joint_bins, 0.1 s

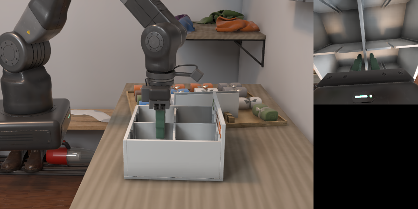R joints 30 42 92 0 46 -22, 442 -290 66, 0 1 -100, -14 -99 -1, 24. Torso joints 425. Base. Camera 363 -1267 419, 7 96 -28, 100 -7 0

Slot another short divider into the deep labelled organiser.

128 123 127 128 134 128 57 128 128 128 128
